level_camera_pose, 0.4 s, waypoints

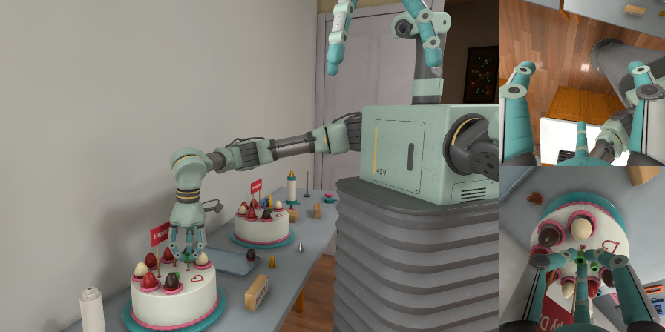R -167 380 799, -5 100 2, 7 3 -100, 13, tips 0 -16 146, 11 6 146, -13 8 146. L 157 -59 453, 0 100 0, -30 0 95, 142, tips 0 82 147, 71 -41 147, -71 -41 147. Base. Camera 522, 0 18 98, 100 2 0
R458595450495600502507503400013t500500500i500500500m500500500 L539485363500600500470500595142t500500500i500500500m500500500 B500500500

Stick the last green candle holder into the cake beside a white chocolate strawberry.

R458599449495600503507503400000t501510495i493496497m510490493
